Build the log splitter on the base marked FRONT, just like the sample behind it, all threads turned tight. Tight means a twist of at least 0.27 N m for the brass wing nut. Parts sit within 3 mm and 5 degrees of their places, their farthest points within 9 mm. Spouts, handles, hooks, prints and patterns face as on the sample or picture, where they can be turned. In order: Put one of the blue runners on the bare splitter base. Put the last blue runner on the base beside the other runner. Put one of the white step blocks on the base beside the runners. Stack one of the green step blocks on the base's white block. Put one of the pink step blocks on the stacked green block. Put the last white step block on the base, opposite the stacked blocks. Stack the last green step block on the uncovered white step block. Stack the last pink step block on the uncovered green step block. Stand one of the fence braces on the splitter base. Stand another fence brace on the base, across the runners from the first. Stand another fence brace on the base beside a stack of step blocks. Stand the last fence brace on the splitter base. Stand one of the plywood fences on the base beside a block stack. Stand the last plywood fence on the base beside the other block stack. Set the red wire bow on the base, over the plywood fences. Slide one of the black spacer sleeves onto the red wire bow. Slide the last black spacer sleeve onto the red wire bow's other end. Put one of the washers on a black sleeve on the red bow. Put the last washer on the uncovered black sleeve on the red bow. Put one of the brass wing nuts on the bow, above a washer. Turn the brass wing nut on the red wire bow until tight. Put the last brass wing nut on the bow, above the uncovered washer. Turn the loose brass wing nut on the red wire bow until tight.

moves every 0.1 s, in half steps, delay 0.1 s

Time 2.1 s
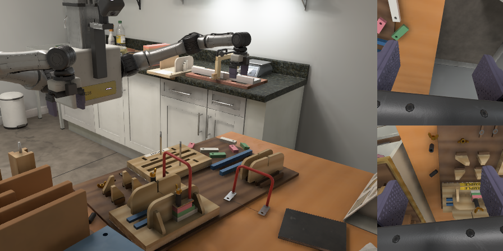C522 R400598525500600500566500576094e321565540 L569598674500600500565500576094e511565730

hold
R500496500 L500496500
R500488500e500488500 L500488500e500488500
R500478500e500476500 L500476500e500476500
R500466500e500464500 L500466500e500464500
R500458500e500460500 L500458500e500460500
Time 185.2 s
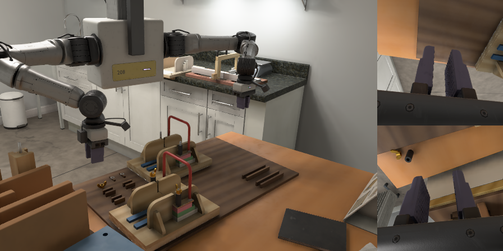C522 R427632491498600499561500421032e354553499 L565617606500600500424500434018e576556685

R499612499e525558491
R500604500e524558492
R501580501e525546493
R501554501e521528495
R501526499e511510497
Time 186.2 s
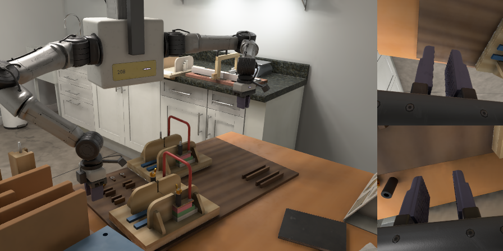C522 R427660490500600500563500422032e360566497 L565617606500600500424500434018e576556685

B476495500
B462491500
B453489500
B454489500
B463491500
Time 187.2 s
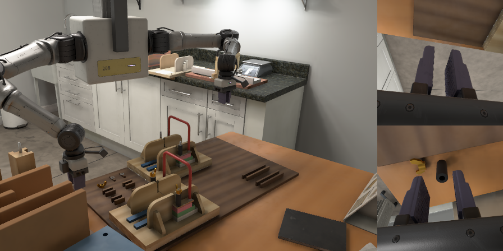C522 R408660506501600500563500422032e342566513 L546617622500600500424500434018e557556702

hold
hold
hold
hold
R500512500
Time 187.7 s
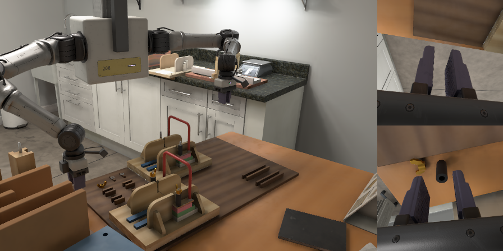C522 R408660507500600500563500422032e342566513 L546617622500600500424500434018e557556702

R501522501
R501530501
R501530499
R500528500
R500522500
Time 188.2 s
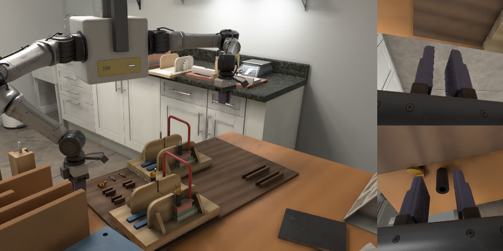C522 R408667507500600500563500422032e345569513 L546617622500600500424500434018e557556702

R500512500
hold
hold
R500500500500500500479
hold
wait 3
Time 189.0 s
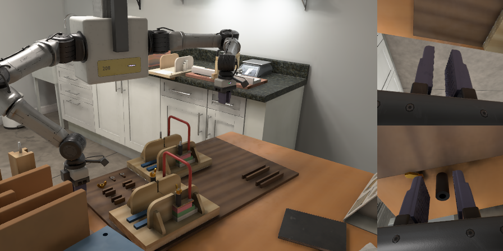C522 R408669507500600500563500422029e345570513 L546617622500600500424500434018e557556702

hold
hold
hold
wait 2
R503478503500496500500
R510456512500490500500
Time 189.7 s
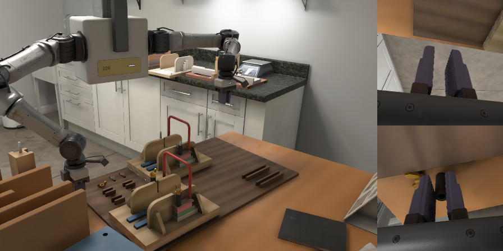C522 R408668507500600500563500422016e345569513 L546617622500600500424500434018e557556702

R528440532500474500500
R547436555500456500500e524468489
R562440571500444500500
R566448578500438500500
R568454583500436500500
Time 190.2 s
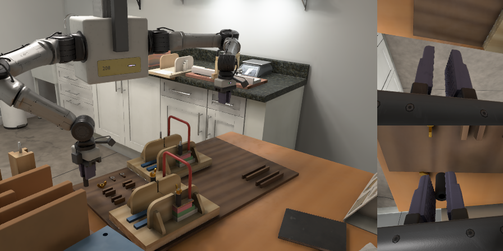C522 R419653519501600500586499449016e352563510 L546617622500600500424500434018e557556702

R568454583500436500500e577480485
R569454581501436499500e586474487
R568452580501436499500
R566452581501436499500
R568454583500436500500
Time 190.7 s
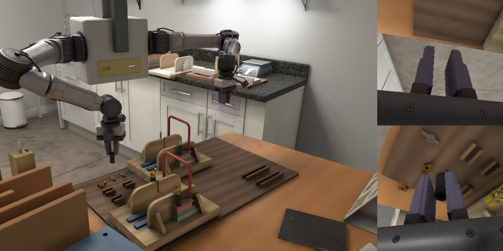C522 R437640541501600500600499507016e374556507 L546617622500600500424500434018e557557702

R569454581500436500500
R569454581503436500500e604468515
R568454580503436500500e603464522
R569454581501436499500
R568458583500434500500
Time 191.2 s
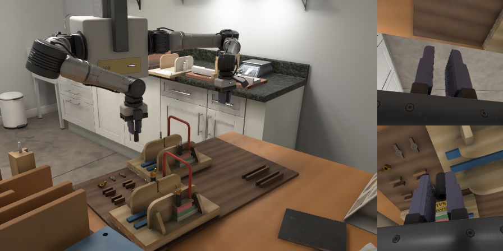C522 R456628563501600502578498562016e402548512 L546617622500600500424500434018e557557702

R568464583500436500500
R562486574501442499500
R552510562501450499500
R532530539500468500500
R516538518500486500500e530522517
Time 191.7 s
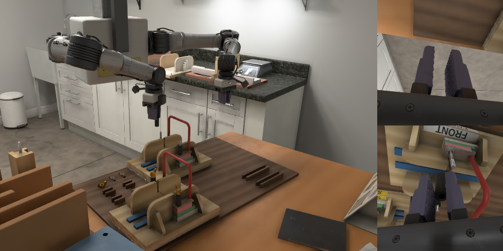C522 R471624582500600503536498593016e424549522 L546617622500600500424500434018e557557702

R504526504
hold
hold
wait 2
R500502500
R500506500
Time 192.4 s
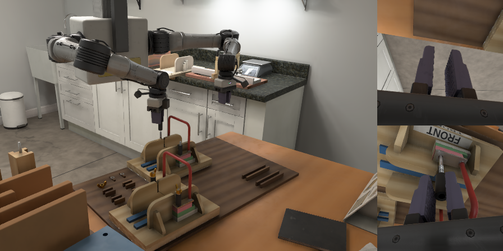C522 R473628583500600503534498594016e425551523 L546617622500600500424500434018e557557702

R501510499503498500500
R501510499
R500510500
R500510500
R500512500
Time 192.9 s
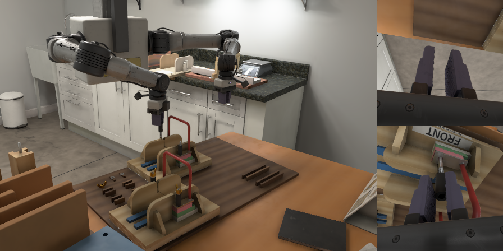C522 R473631583500600504533496594016e425553523 L546617622500600500424500434018e557557702

R499512499
R499512499
R501512499
R500512500
R500512500
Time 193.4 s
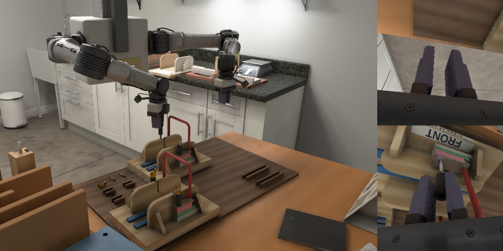C522 R473634583500600504533496594016e425555523 L546617622500600500424500434018e557557702

R500510500
R500510500
R499512499
hold
hold
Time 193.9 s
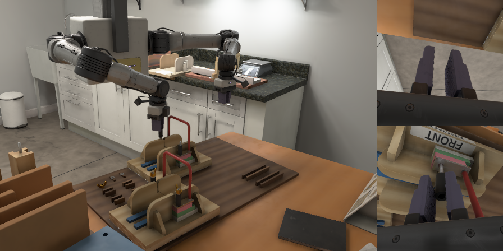C522 R473637583500600504533496594016e425557523 L546617622500600500424500434018e557557702

hold
R500508500496502502500
R501518501493502502500
R500528503494500500500
R499530501
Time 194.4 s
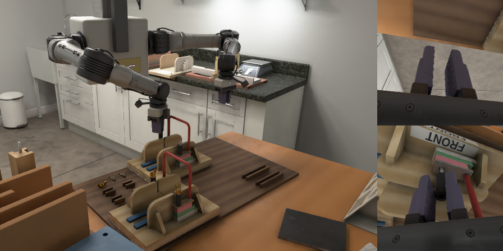C522 R473640583499600501533500594016e428559525 L546617622500600500424500434018e557557702

R500524500
R500516500
R500508500
hold
hold
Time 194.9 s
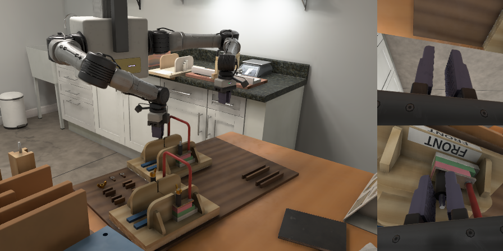C522 R473644583500600501533500594016e428562525 L546617622500600500424500434018e557557702

R500502500500500500510
R500502500500500500509
hold
hold
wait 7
R500478500
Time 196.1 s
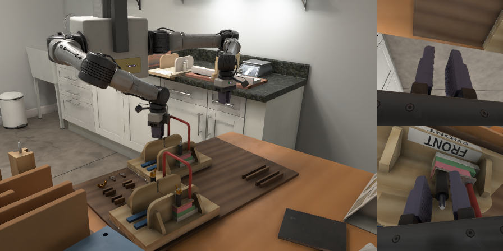C522 R473644583500600501533500594025e428562525 L546617622500600500424500434018e557557702

R499454499500506500500
R493430490500524500500
R485420484500548500505e468444478
R479440475500570500500e464462480
R476472470500582500500e460484476 Le501502501
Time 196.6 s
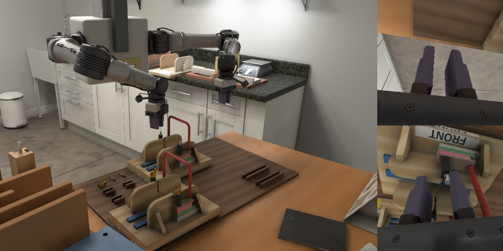C522 R471629581500600500555500583027e422551521 L546617622500600500424500434018e557557702

R472500468501588501500e460504476
R475510468500590500500
R473518470500590500500
R471518470500590500500
R472516468500590500500
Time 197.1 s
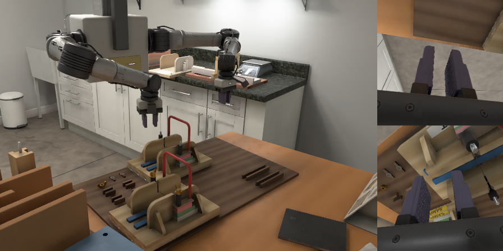C522 R464630573500600501599500517030e411555515 L546617622500600500424500434018e557555701

R475516468500590500500e458518483
R475516468500590500500e457518485
R472516468500590500500e454520485
R472514468500590500500e453520486
R473516470500590500500e456520489
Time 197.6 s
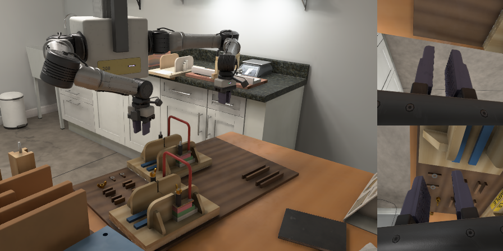C522 R456634564501600500578500438030e399560511 L546617622500600500424500434018e557557702

R473516470500590500500
R475516468500590500500
R475516468501590501500
R472518468501590501500
R472520468500590500500e453522497
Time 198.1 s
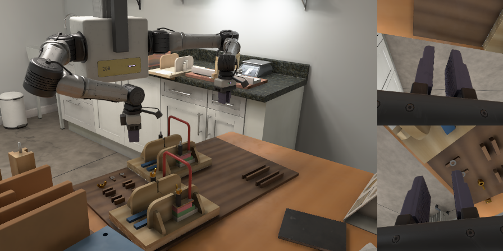C522 R449638556500600501507501400030e385567509 L546617622500600500424500434018e557557702

R473526470500590500500e455522499
R475544468500588500500
R475564471500584500500
R479586478499564501500
R488594486500540500500e491556513
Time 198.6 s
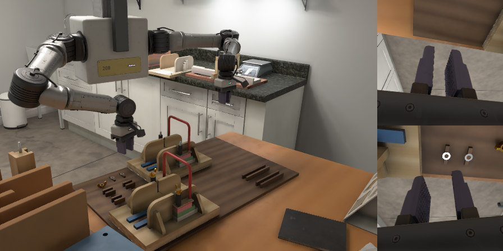C522 R442650548500600500433500425030e375578510 L546617622500600500424500434018e557557702

R494580495500520500500e500542511
R499554499
R500526500
hold
R500500500
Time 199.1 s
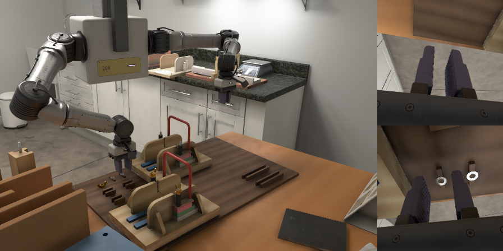C522 R441666546500600500424500435030e375585512 L546617622500600500424500434018e557557702

hold
hold
hold
R500514500
R501526501
R500532503
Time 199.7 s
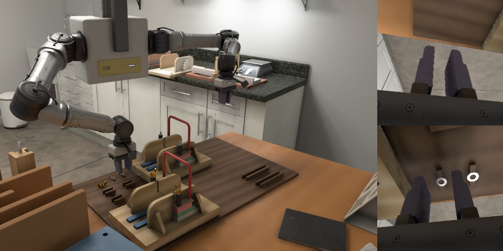C522 R441668546500600500424500435030e376587513 L546617622500600500424500434018e557557702

R501526501
R500516500
R500506500
hold
R500500500500500500481
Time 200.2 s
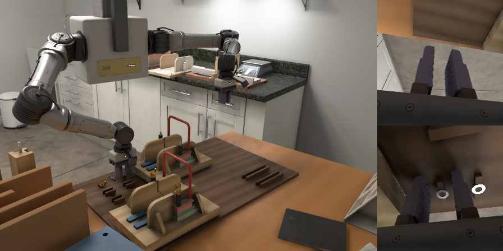C522 R441672547500600500424500435030e376589513 L546617622500600500424500434018e557557702

hold
hold
hold
hold
hold
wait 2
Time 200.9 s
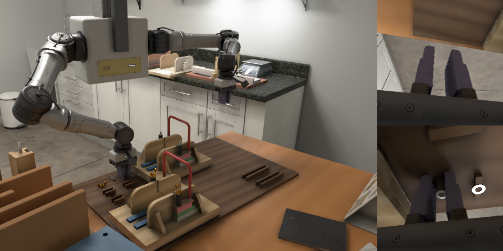C522 R441672547500600500424500435015e376589513 L546617622500600500424500434018e557557702

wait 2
R500482500
R500460500
R501432499e494460486
R503414500500502500500e494448483
R513402501500510500500e498448485
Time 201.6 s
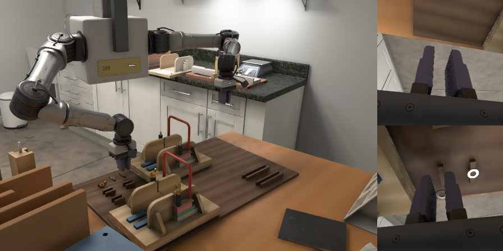C522 R442659547500600500424500435015e375582511 L546617622500600500424500434018e557557702

R526404505500520500500e512458490
R547414508500536500500e538466494
R568428512501550501500
R585444514501562501500
R594458514500570500500
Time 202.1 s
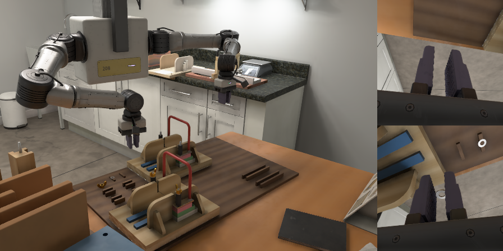C522 R456638549500600500406500467015e386574510 L546617622500600500424500434018e557557702

R598472515500574500500
R600480516500576500500
R601482518499576499500e590504529
R601486515499576499500e589500534
R594498514500570497500
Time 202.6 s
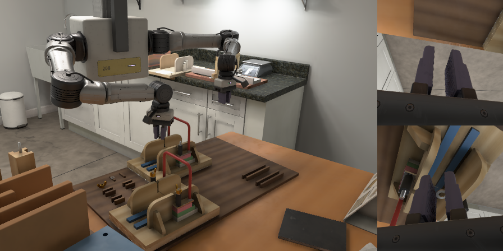C522 R482632553500600500406500535015e410576517 L546617622500600500424500434018e557557702

R580512514501560499500
R551524510500540500500
R524530503500520500500
R507520498
hold
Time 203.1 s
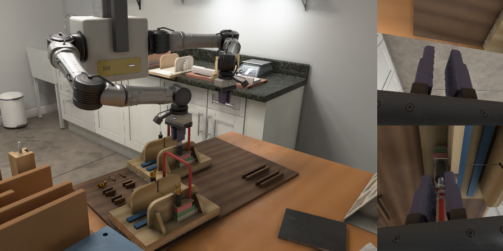C522 R495637555500600501422499563015e420580523 L546617622500600500424500434018e557557702

R500502500499500499500
hold
hold
hold
R500504500
R500508500
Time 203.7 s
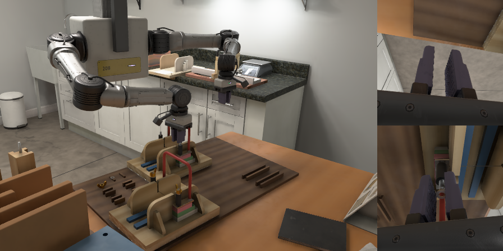C522 R495637555500600500422500563015e420580523 L546617622500600500424500434018e557557702

R501512501
R501512501
R500512500
R500510500
R500510500
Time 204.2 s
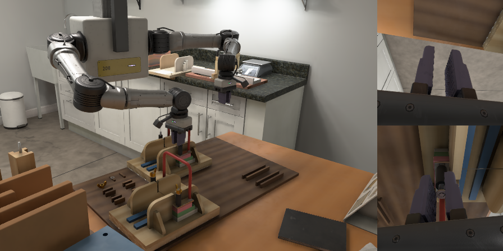C522 R495640555500600500422500563015e420582524 L546617622500600500424500434018e557557702

R500512500
R500512500
R500508500
hold
hold
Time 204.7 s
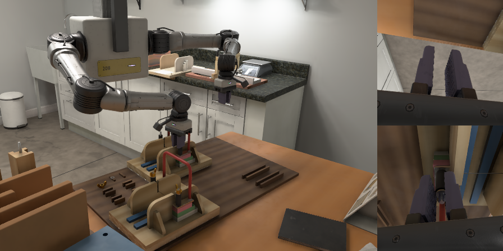C522 R495642555500600500422500563015e420583524 L546617622500600500424500434018e557557702

R500500500500500500510
R500500500500500500509
hold
hold
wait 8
R497482500
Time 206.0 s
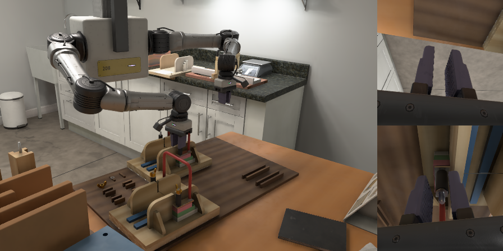C522 R495642555500600500422500563024e420583524 L546617622500600500424500434018e557557702

R493462499500496500500
R474446492500482500500
R449444485500466500506
R421468479500452503500
R407500476500442503500
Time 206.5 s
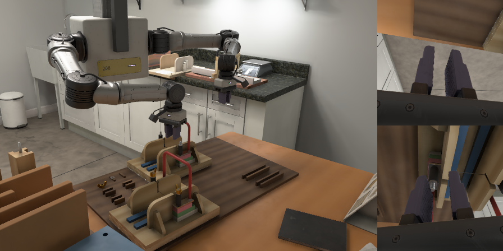C522 R485631552500600500410500544030e411576518 L546617622500600500424500434018e557557702

R404528476501438501500
R406538475500438500500
R406544475500440500500e411502478
R406544475500440500500e413498482
R407544476500440500500e412498486
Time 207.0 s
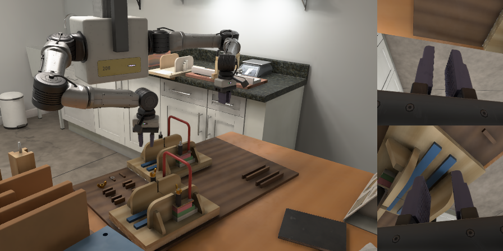C522 R459641546500600500401500489030e388576511 L546617622500600500424500434018e557557702

R410546476500440500500
R413552476499442501500
R417558477499446501500
R431568483501456501500
R447572486501466501500
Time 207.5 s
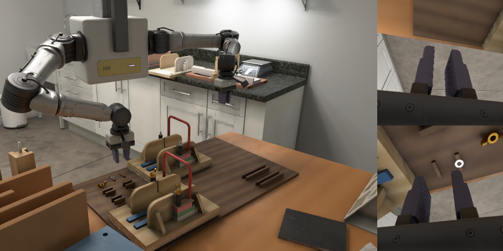C522 R437656540500600500418500442030e367579510 L546617622500600500424500434018e557557702

R469562493500480500500e483518506
R487544496500492500500
R499522499
hold
hold
